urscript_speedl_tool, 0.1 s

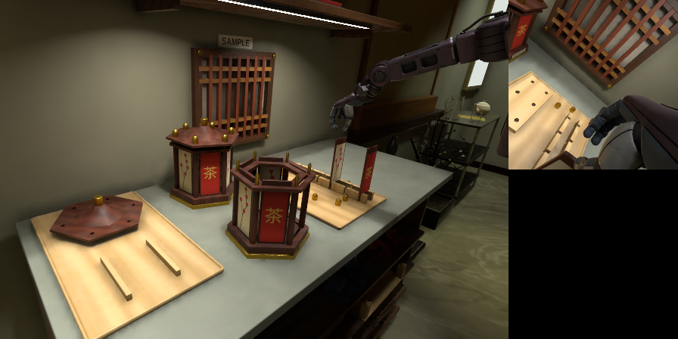R 291 218 946, -1 100 0, -65 -1 76, 22, tips 13 22 105, 20 57 105, 6 57 106, -8 34 55, -18 33 50. Base. Camera 446, 2 37 93, 100 -6 0

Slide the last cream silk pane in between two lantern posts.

speedl(in_tool([-0.045, 0.001, 0.044, 0.00, 0.00, -0.06]), a=5)
rq_move(185)
set_thumb([0.000, 0.000, 0.000])
set_index([0.000, 0.000, 0.000])
set_middle([0.000, 0.000, 0.000])
set_ring([0.000, 0.000, 0.000])
set_little([0.000, 0.000, 0.000])
set_base([0.000, 0.000, 0.00])
